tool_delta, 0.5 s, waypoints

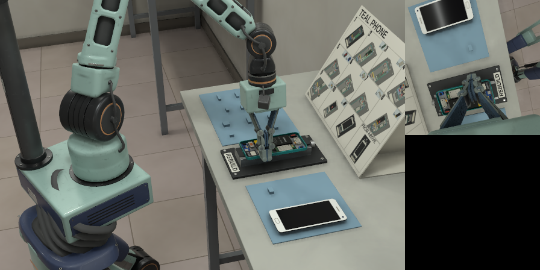R 112 810 1164, 4 99 -13, -98 1 -22, 0. Base. Camera 862, -3 54 84, 100 5 0

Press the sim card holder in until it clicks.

R499501503500480499515 B500500500
